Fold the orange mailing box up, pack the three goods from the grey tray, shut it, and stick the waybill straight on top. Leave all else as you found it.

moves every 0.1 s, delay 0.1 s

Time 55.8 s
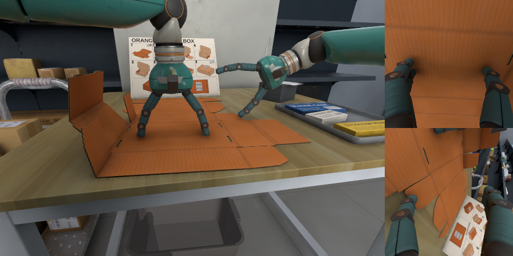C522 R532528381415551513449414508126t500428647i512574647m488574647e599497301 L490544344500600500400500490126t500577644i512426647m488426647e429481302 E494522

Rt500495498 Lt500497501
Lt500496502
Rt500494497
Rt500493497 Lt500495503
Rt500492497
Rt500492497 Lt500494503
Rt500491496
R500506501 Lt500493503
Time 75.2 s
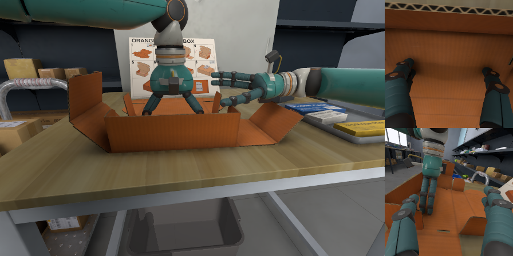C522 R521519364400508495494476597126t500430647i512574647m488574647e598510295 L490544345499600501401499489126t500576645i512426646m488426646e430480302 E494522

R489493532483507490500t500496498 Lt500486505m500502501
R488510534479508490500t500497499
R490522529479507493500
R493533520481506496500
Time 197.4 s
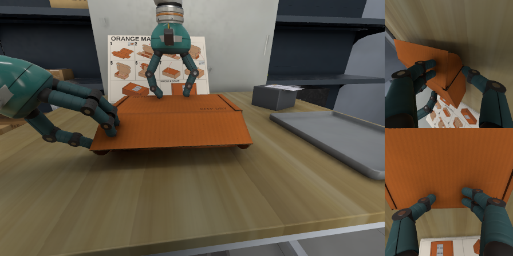C522 R490524362500600501401500489050t500466646i512532647m488533647e548460316 L462533317557573538418555518049t500534645i512468646m488467646e369468256 E494522

L498511501495491520500
Ri500502500 L499512501495492517500i500499500m500507501
Rm500500501 L499510503497495510500i500495500m500509501e509503517
R499507500i500502501 L497509504m500510501
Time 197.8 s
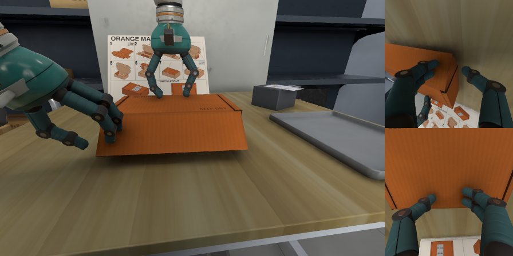C522 R490524362500600501401500489050t500466646i512533646m488533646e548460316 L462535316537584539408537508050t500534645i512471646m488463646e373469265 E494522

Ri500502501 Li500496500m500511501
Lm500512501
Lm500513501
Lm500513501
Lm500514500
Lm500514500
Rm500501500 L498511506497496508500m500514500e510511515
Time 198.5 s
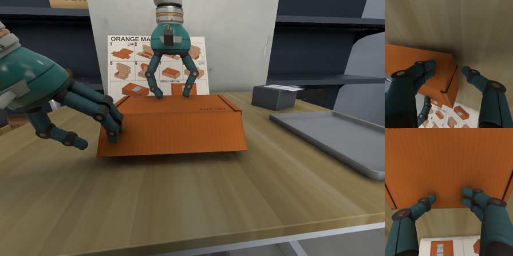C522 R490524362500600501401500489050t500466646i512533646m488533647e548460316 L462535316537584539408537509051t500534645i512467646m488464647e374469265 E494522

R500508498 L499515507496493514500m500515500e517534523
R500509498t500501499i500503501 L498517510496492516500e521546524
L497516513497492515500m500514499e521539522
L496511514499494511500e518522517
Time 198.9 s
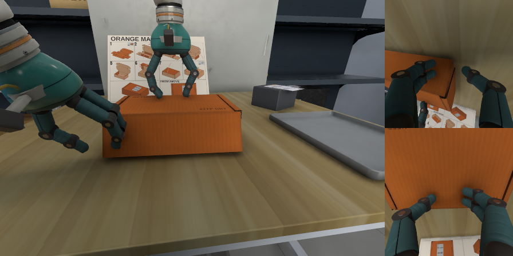C522 R490524362499600501401500490050t500466645i512533646m488533647e548460316 L462539318522590538403523502049t500534645i512467646m488469647e380482272 E494522

L496507514499495507500
L497504513m500506499
Rt500500501 L498502512m500501500
L498502509m500496501
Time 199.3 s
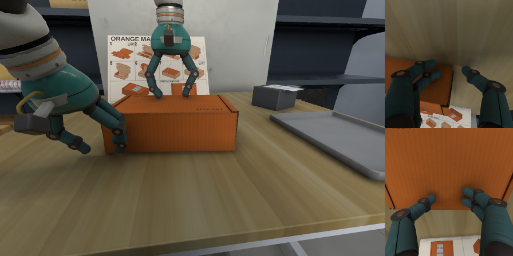C522 R490524362499600501401499490050t500467645i512534646m488533646e549460315 L461541321514591538401515498044t500534645i512467646m488479645e383485275 E494522

Lm500493501
Rt500499501 Lm500490502
Ri500501501 Lm500488502
Lm500486502
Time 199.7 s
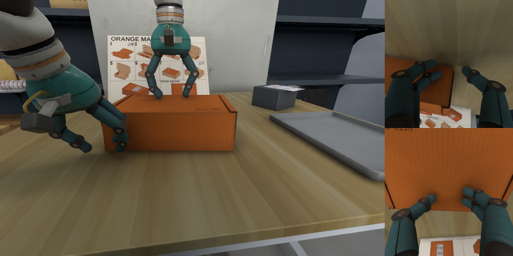C522 R490524362499600501401499490050t500466645i512534646m488533647e549460315 L461541322513592538401515498044t500534645i512467646m488478645e383485275 E494522

L500501505m500485502
Lm500484502
R499498500499500500500i500501502 L501500504m500483503
R497480501499500502500 L501500502m500483503
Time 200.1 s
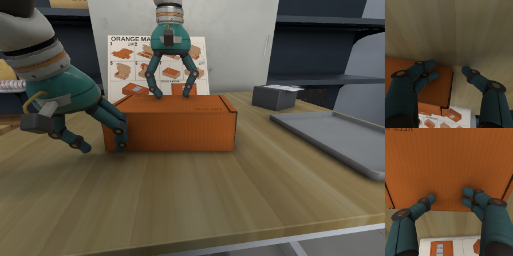C522 R490524362500600500401500490050t500466645i512534647m488533647e548460315 L461541323513592538401515498047t500534645i512467646m488472645e383485275 E494522

R492472507499500510500i500500501 L500501499m500489501
R486478513498501521500i500498499 Lm500495500
R482490518498502528500 Lm500504499
R480494521498502530500 Lm500508499
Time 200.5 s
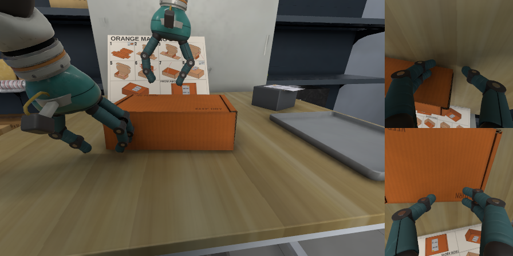C522 R484515367474596498404474491050t500466646i512533647m488533647e552460316 L461541322513592538401515497054t500534645i512467646m488458647e383485275 E494522

R478495520498502531500 Lm500509499
R478495520498502531500
R478499518498502529500 L500500500
R478505516498501526500
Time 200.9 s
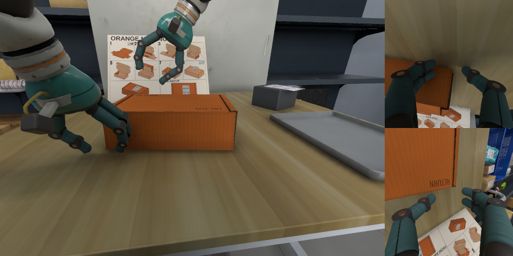C522 R473513375435576496424435495050t500466646i512533647m488533647e554471316 L461541322512592538401515497050t500534645i512467646m488466646e383485275 E494522

R477518511499501518500
R477531506
R480535498
R487527491500500500500
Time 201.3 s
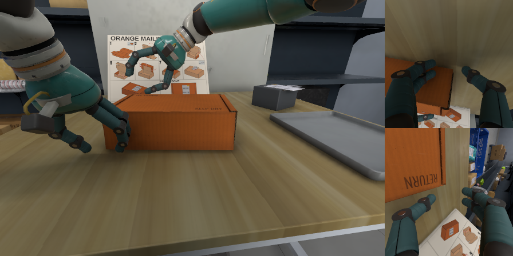C522 R464523377424564496436423497050t500466646i512533647m488533647e543480314 L461541322512592538401515497050t500534645i512467646m488467646e383485275 E494522

R495517490 L500500502
L501500506
L500500510
L499499513
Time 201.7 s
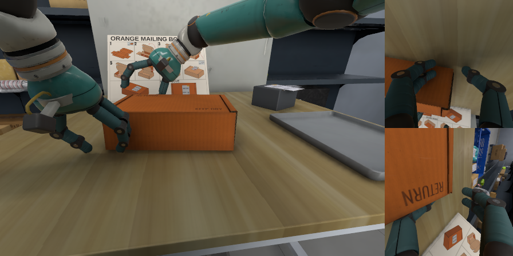C522 R463527375423564497436423496049t500466646i512533647m488533647e546483314 L461541323513592537401515498049t500534645i512467646m488468646e384485275 E494522

L499499514m500499501
L500499514
Rt500499500 L499498512
Rt500499499
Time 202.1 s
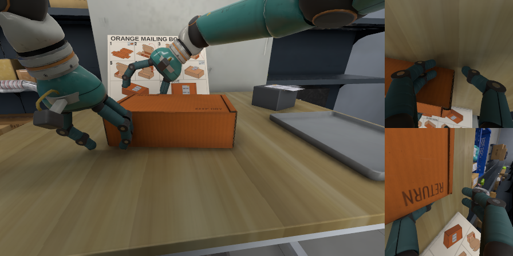C522 R463527376424564497436423496050t500466646i512533647m488533647e546483314 L461542326513592537401515499049t500534645i512467646m488469646e385486276 E494522

Lm500497502
hold
Lm500496502
hold
Ri500499500m500499500 Lt500499500m500498501
R501490496t500504501i500494500m500495500 L496491501501498500500t500495500i500509500m500504500
R508471498 L492479489499500500500i500510500
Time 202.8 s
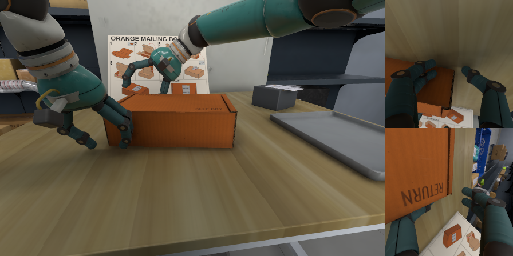C522 R463527376424564497436424495050t500466645i512533647m488533647e546482314 L461541326513592537401515499049t500534645i512467646m488469646e385485276 E494522

R520462500498502501500t500504501i500494500m500495500 L488466486496502499500t500495500i500504500m500505500e486473490
R532466501500505502500t500505500i500496500m500495500 L485457492492506499500t500495500i500504500m500505500
R543482501501508503500t500504499i500496499m500497499 L487456504490507500500t500495500m500505500
R551494502501510504500t500514496i500489497m500490497 L492461512490506501500t500496499i500504499m500503499
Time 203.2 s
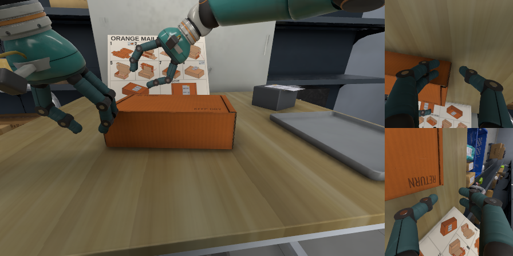C522 R473513376423563500437423499038t500471646i512526647m488527647e566478316 L455526323516594529401515504036t500527646i512475646m488474647e380473273 E494522

R555501502502511505500t500505499i500496499m500496499 L499470518490503503500t500487496i500511497m500510497
R556501501502511505500t500510497i500493498m500492498 L504477523490501505500t500495499i500503500m500504500
R556501501502511505500t500495502i500505501m500503502 L508483526490500507500t500490497i500506498m500508498
R556502502502511505500 L509485528490499508500t500506502i500495502m500496502
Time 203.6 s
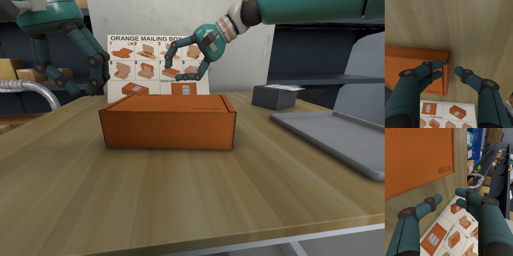C522 R497513377420558515442419507022t500481643i512519645m488520645e593480309 L455514331512598514401511506020t500518643i512482645m488481645e389469283 E494522

R556503502502511505500 L510486528491499508500m500496501
R556503502502511505500i500503501 L512488529492499507500
R556502502503512505500 L514491529494499505500
R556502502503512505500t500499500m500501500 L516495528
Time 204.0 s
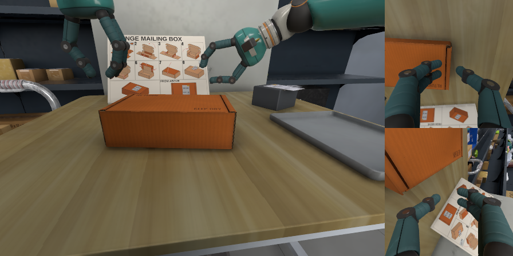C522 R521513378420551531450414513032t500475645i512524646m488524647e611481297 L459509343501600501400501504028t500523645i512478647m488478646e407465295 E494522

R556502502502511505500 L517497527
R556503502502511505500 L518499527
R556503502502512505500 L519500527
R555503502502512505500 L520500526
